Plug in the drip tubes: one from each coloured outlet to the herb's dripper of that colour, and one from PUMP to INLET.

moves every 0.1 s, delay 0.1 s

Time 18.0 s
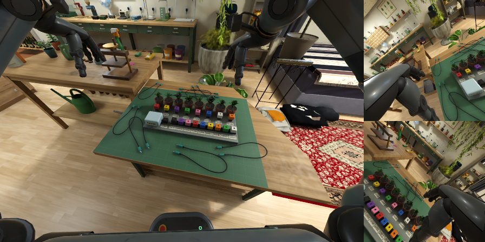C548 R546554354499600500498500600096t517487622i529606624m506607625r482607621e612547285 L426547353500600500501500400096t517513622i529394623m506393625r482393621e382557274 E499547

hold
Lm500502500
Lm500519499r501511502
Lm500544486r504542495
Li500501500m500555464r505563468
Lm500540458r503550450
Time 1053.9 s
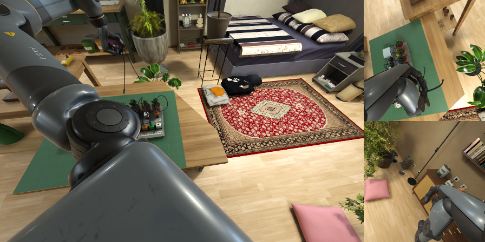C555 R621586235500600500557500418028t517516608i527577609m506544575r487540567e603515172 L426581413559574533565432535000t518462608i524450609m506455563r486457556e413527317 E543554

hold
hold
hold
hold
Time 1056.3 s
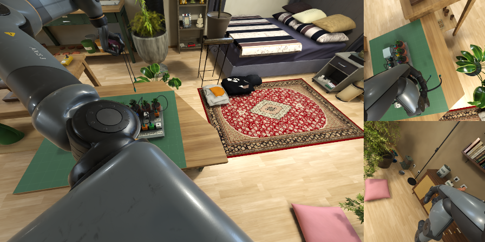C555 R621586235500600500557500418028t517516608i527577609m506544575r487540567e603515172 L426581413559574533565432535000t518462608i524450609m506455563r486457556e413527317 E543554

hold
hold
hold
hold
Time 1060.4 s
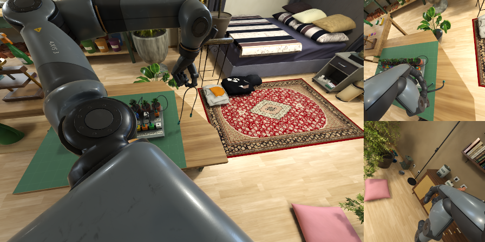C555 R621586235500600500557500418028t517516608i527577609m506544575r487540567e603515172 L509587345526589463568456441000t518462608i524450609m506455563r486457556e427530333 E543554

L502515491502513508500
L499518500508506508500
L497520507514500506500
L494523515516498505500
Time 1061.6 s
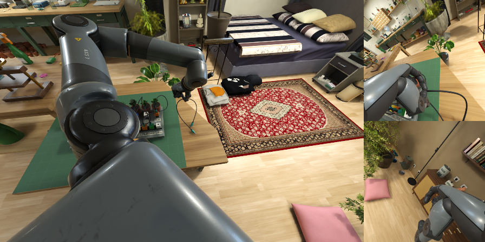C555 R621586235500600500557500418028t517516608i527577609m506544575r487540567e603515171 L501624369504600498567496426000t518462608i524450609m506455563r486457556e435541340 E543554

L493544522502505501500e511514507
L494543518502506501500
L495540515501506501500
L496536512500505501500
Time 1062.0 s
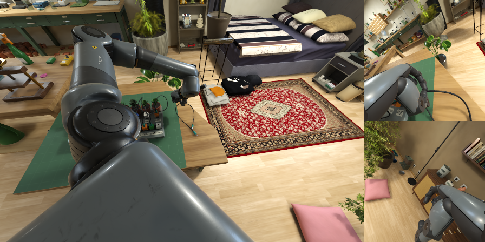C555 R621586235500600500557500418028t517516608i527577609m506544575r487540567e603515172 L498643378502600500561499421000t518462608i524450609m506455563r486457556e440548343 E543554

L497531510500504501500
L497526506500504501500
L498520504500503500500
L499514503500502500500
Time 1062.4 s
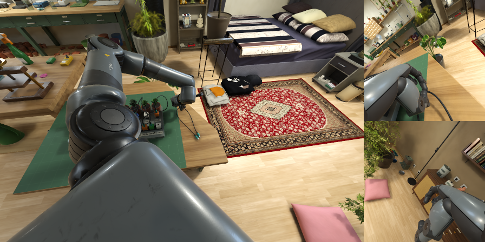C555 R621586235500600500557500418028t517516608i527577609m506544575r487540567e603515172 L497656381500600499556499417000t518462608i524450609m506455563r486457556e443554344 E543554

L500509502500502500500
L499505501
hold
hold
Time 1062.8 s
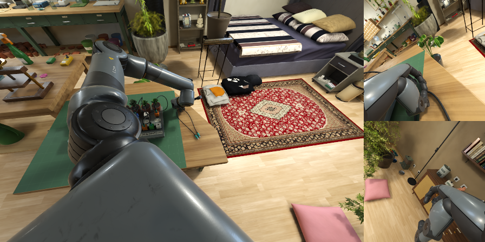C555 R621586235500600500557500418028t517516608i527577609m506544575r487540567e603515172 L497660382501600499554499416000t518462608i524450609m506455563r486457556e443555344 E543554

hold
hold
hold
hold
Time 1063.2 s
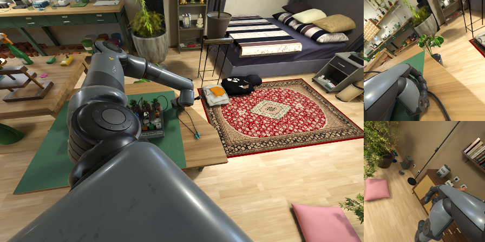C555 R621586235500600500557500418028t517516608i527577609m506544575r487540567e603515172 L497660382501600499554499416000t518462608i524450609m506455563r486457556e443555344 E543554

hold
hold
hold
hold
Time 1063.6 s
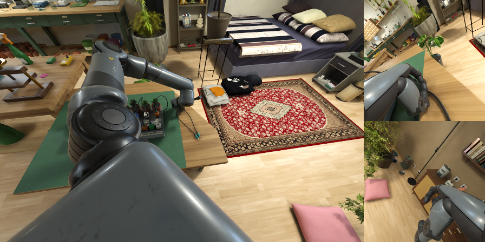C555 R621586235500600500557500418028t517516608i527577609m506544575r487540567e603515172 L497660382501600499554499416000t518462608i524450609m506455563r486457556e443555344 E543554

L499499500500492500500
L497498501500485500500
L496499502500482500500
L495500502500482500500
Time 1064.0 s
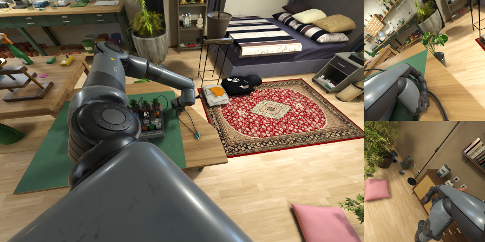C555 R621586235500600500557500418028t517516608i527577609m506544575r487540567e603515172 L496659382501600499566499425000t518462608i524450609m506455563r486457556e445556345 E543554

L495500502500482500500
L495500502500482501500
L496500502500482501500
L496500502500482500500
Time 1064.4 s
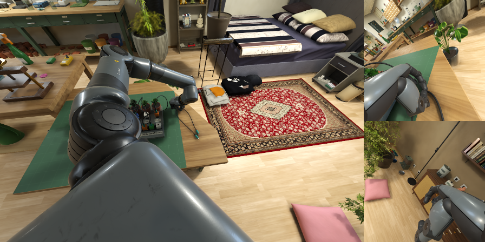C555 R621586235500600500557500418028t517516608i527577609m506544575r487540567e603515172 L494659383500600500584500445000t518462608i524450609m506455563r486457556e449559346 E543554

L495500502500482500500
L495500502500482500500
L496500503500482500500
L496500502500482500500
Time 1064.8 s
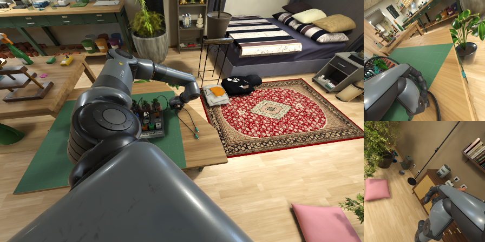C555 R621586235500600500557500418028t517516608i527577609m506544575r487540567e603515172 L492659384500600500596500471000t518462608i524450609m506455563r486457556e451562346 E543554

L496500502500482500500
L497500502500484500500
L497500501500490500500
hold
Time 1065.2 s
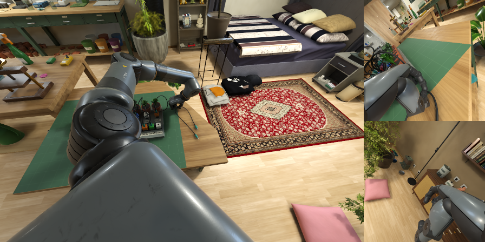C555 R621586235500600500557500418028t517516608i527577609m506544575r487540567e603515172 L491659385500600500600500495000t518462608i524450609m506455563r486457556e453564346 E543554

L500499500
hold
L500500500
hold
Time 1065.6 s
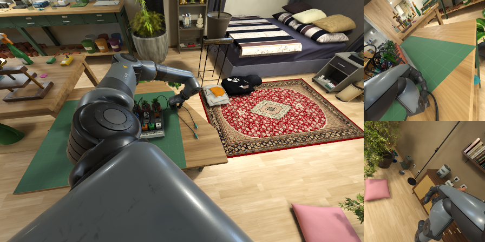C555 R621586235500600500557500418028t517516608i527577609m506544575r487540567e603515172 L490659385500600500600500496000t518462608i524450609m506455563r486457556e453564346 E543554

hold
hold
hold
L500501500t501490494i499510492m500500501r500500501
L500502500t500500498i500498497m500501505r500501505
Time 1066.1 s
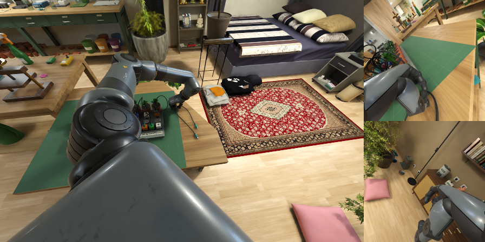C555 R621586235500600500557500418028t517516608i527577609m506544575r487540567e603515172 L490659385500600500600500496000t518462608i524450609m506455563r486457556e453564346 E543554

L500502500t500511499i502485499m500501510r500502508
L500502500t500516502i502481500m500500508r500500507
Lt499515502i501483501m500500506r500501505
Lt500507501i501492501m500500503r500501503
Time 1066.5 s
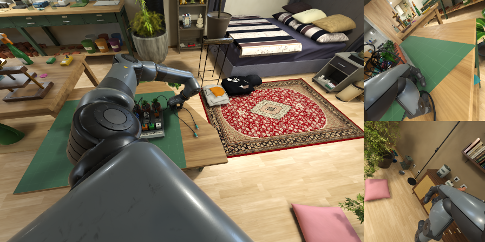C555 R621586235500600500557500418028t517516608i527577609m506544575r487540567e603515172 L490660385500600500600500496015t517476608i526432609m506456573r487459565e453565346 E543554

Lt500502499i500498500r500501502
L499499500
L499497500
L500494500
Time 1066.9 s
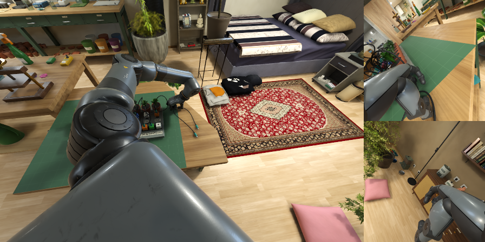C555 R621586235500600500557500418028t517516608i527577609m506544575r487540567e603515172 L490660385500600500600500496018t517478607i526430609m506456575r487460566e453565346 E543554

L502489500
L504483500
L506476501
L509471502
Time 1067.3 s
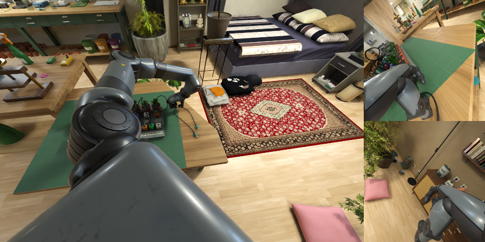C555 R621586235500600500557500418028t517516608i527577609m506544575r487540567e603515172 L492653386500600500600500496018t517478607i526430609m506456575r487460567e452561346 E543554

L512465502
L513464502
L508478501
L503492500
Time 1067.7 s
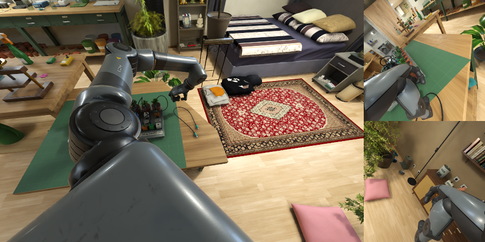C555 R621586235500600500557500418028t517516608i527577609m506544575r487540567e603515172 L496639386500600500600500496018t517478607i526430609m506456575r487460567e452556347 E543554

hold
hold
L504499492497496500500t500497500i500502500
L509498483494492501500t500495500i500505500
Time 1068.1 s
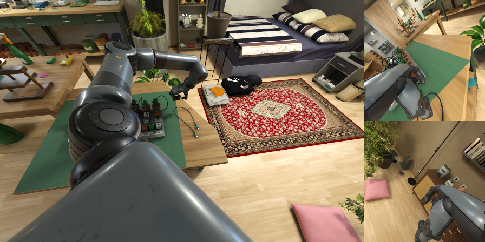C555 R621586235500600500557500418028t517516608i527577609m506544575r487540567e603515172 L497639385500600498600500498018t517477607i526430609m506456575r487460567e453556347 E543554

L512497476491490502500
L514496472489488502500i500503500
L515496470489486502500t500501500i500500501e514504502
L515497470489486501500t500500499i500503499m500500499r500500499e513499502
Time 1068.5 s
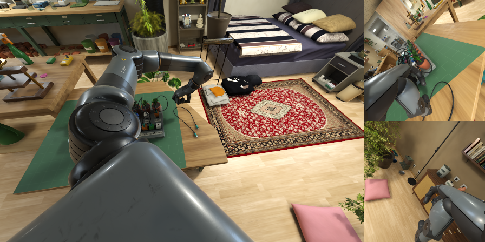C555 R621586235500600500557500418028t517516608i527577609m506544575r487540567e603515172 L503637373498599484599504516011t518473607i526434609m506456575r487460567e458559347 E543554

L515499470489487500500t500501500i500501500m500500501r500500501e512499502
L515500470489486500500t500499500i500503499m500501500r500500501e510500501
L515502469488486499500t500494499i499506498m500500498r500500498e506503500
L514504470488487498500t500499500i500499500m500500499r500500499e504506500
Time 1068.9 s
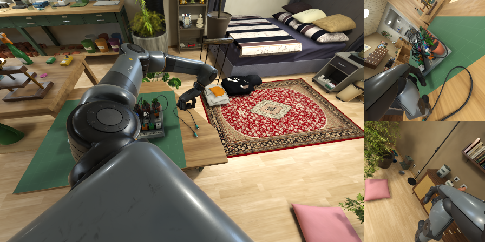C555 R621586235500600500557500418028t517516608i527577609m506544575r487540567e603515172 L509637359503595468593509535008t517472607i525438608m506456574r487460567e462558348 E543554

L514505470489487498500i500497501m500500501e501509499
L514506470489486497500r500500501e499512499
L514508470489486497500r500500501
L513509471489487496500
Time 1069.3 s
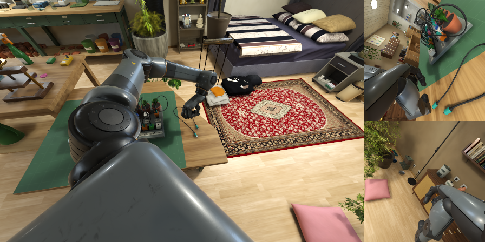C555 R621586235500600500557500418028t517516608i527577609m506544575r487540567e603515172 L516639345514588454585513551010t517472607i526436609m506456575r487460566e461563347 E543554

L512508475491489496500
L509506481493491497500
L505503490
L501501497499498499500
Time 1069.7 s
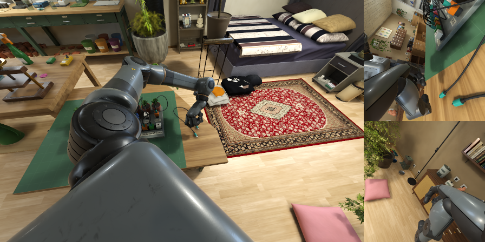C555 R621586235500600500557500418028t517516608i527577609m506544575r487540567e603515172 L520641337523582448578516560010t517472607i526435609m506456575r487460567e459568346 E543554

hold
hold
L502510490500496500500
L503521483501493500500
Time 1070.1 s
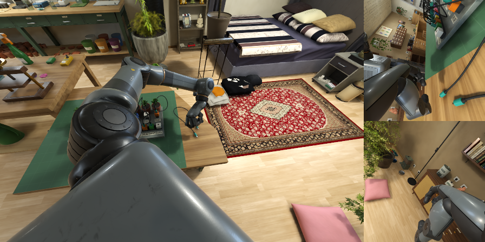C555 R621586235500600500557500418028t517516608i527577609m506544575r487540567e603515172 L521643335525582449576516563010t517472607i526435609m506456575r487460567e458568346 E543554

L502527487501495500500
L500529496
L500526500
L500521500
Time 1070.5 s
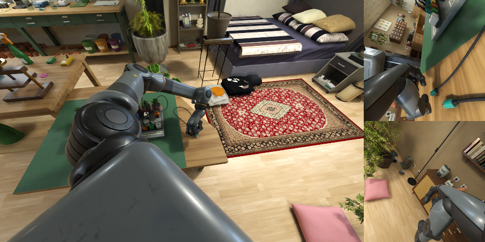C555 R621586235500600500557500418028t517516608i527577609m506544575r487540567e603515172 L521655332527582450573515566010t517472607i526435609m506456575r487460567e460574344 E543554

L500514500
L499510500
hold
Lt500500501
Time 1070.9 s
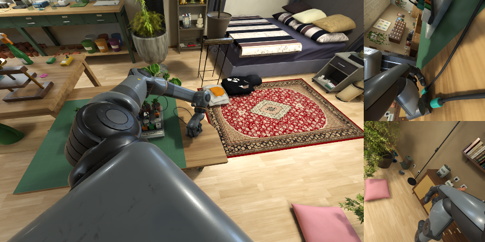C555 R621586235500600500557500418028t517516608i527577609m506544575r487540567e603515172 L522659332528582451573515566010t517472607i526435608m506456575r487460567e461577344 E543554

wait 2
Lt500496501i499504501
L499502501
Li500505500
L500502501t500498500i499505500
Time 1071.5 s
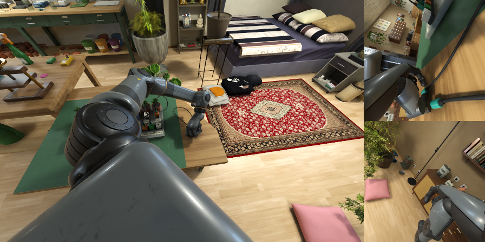C555 R621586235500600500557500418028t517516608i527577609m506544575r487540567e603515172 L521659332527582451573515566005t517469608i525438609m506456575r487460567e461576344 E543554

Li499505500
Lt500498499i499505500
L500502501500500500500t500497500
Lt501500499i500501500
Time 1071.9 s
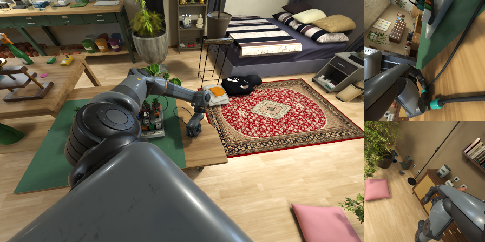C555 R621586235500600500557500418028t517516608i527577609m506544575r487540567e603515172 L521659332527582451573515566001t517467608i525443608m506456575r487460567e461576344 E543554

Lt502494497i500506497m500500498r500500498
Lt502488493i499511493m500500497r500500497
Lt502485492i499514491m500500497r500500497
Lt502486493m500500497r500500497
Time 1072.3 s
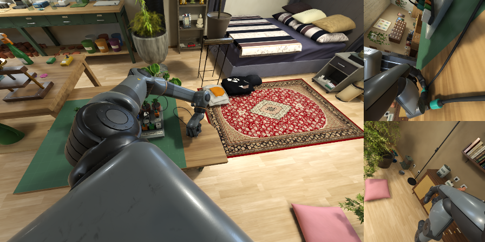C555 R621586235500600500557500418028t517516608i527577609m506544575r487540567e603515172 L521659332527582450573516566000t517465606i525443608m506456573r487460564e461576344 E543554

Lt503486493i499515491m500500497r500500497
Lt504486494m500500497r500500497
Lm500500497r500500497
Lm500500497
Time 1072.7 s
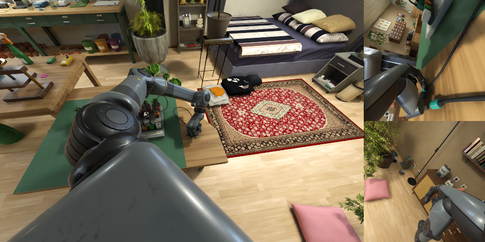C555 R621586235500600500557500418028t517516608i527577609m506544575r487540567e603515172 L521659332527582450573515566000t516465606i525443608m506456569r487460561e461576344 E543554

L500500500m500500497r500499497
hold
Lm500500497
Lm500499498r500499499
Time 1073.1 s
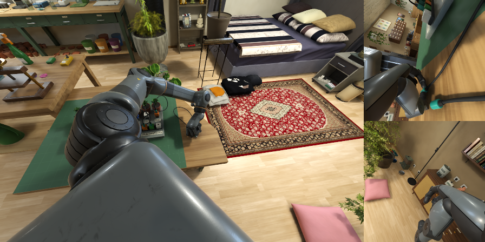C555 R621586235500600500557500418028t517516608i527577609m506544575r487540567e603515172 L521659332527582451573515566000t516465606i525443609m506456565r487459557e461576344 E543554

L500500500
hold
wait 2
Lt504488495i499513491m500500499r500499500
Lt502495498i500506497m500500499
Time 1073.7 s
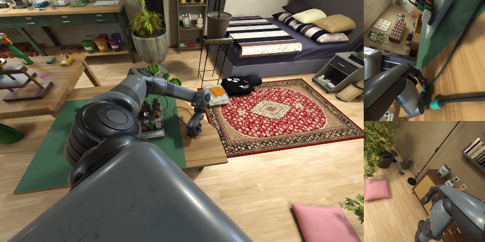C555 R621586235500600500557500418028t517516608i527577609m506544575r487540567e603515172 L521659332527582451573515566000t516465607i525443609m506455564r487458557e461576344 E543554

Lt500501500i500499500m500500501r500501500
Lm500500501r500501500
Lt500502500i500498500
Lt500502500i500497500
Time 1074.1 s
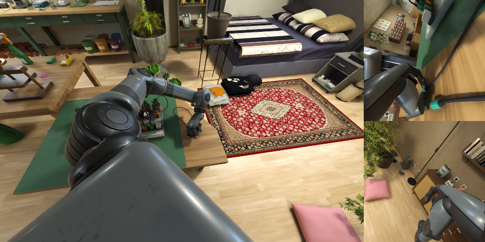C555 R621586235500600500557500418028t517516608i527577609m506544575r487540567e603515172 L521659332527582451573515566001t516466607i525442609m506455564r487458557e461576344 E543554

Lt500503500
Lt500501500i500498500
hold
L500501500
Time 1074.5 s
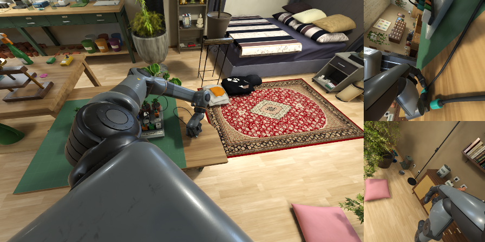C555 R621586235500600500557500418028t517516608i527577609m506544575r487540567e603515172 L521659332527582451573515566005t516469607i525439609m506455564r487458557e461576344 E543554

L500502500
L500502501
hold
L499502502i500500501
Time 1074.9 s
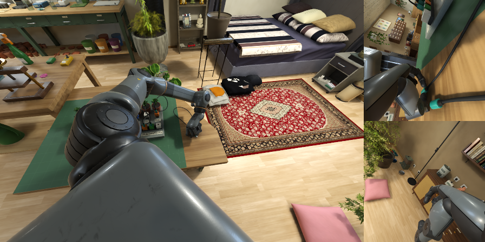C555 R621586235500600500557500418028t517516608i527577609m506544575r487540567e603515172 L521659332527582450573515566005t516468607i525439608m506455564r487458557e461577344 E543554

hold
hold
L499503501498500503500
L499503501496500505500
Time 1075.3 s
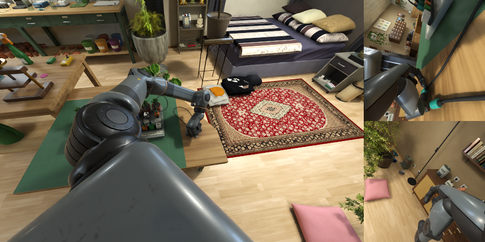C555 R621586235500600500557500418028t517516608i527577609m506544575r487540567e603515172 L521659333527582450573516566005t516468607i525439608m506455564r487458557e462577344 E543554

L500503501497500504500
hold
hold
L499503500t502498501i500502501m500501511r500502510
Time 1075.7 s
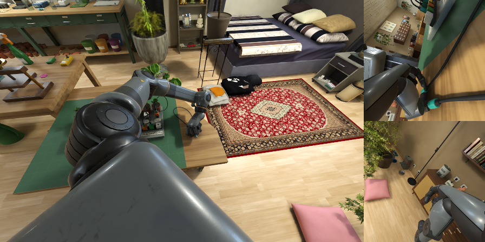C555 R621586235500600500557500418028t517516608i527577609m506544575r487540567e603515172 L521659333523582447572522566004t516468606i525439608m506455564r487458557e464578344 E543554

Lt502496501i500504501
hold
Lt501497500i500505500
Lt501499499i500503499
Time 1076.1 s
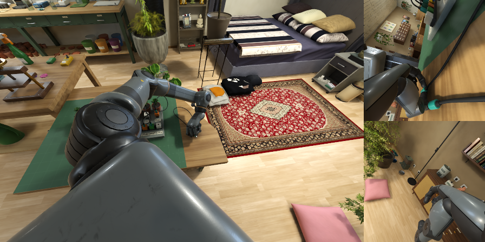C555 R621586235500600500557500418028t517516608i527577609m506544575r487540567e604515172 L521659333523582447572522566000t517465607i525441609m506456575r487460566e464578344 E543554

Lt502493496i500508495m500500497r500499498
Lt503487493i499513492r500500497
L500503501t503486493i499514492m500500497r500500497
Lt503486493i499515492m500500497r500500497
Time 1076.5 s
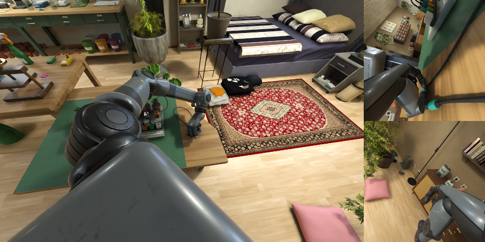C555 R621586235500600500557500418028t517516608i527577609m506544575r487540567e603515172 L521659333523582447572522566000t517464606i525442608m506456572r487460564e464578344 E543554

Lm500500497r500500497
Lt503486493i499515491m500500497r500500497
L500504501m500500497r500500497
hold
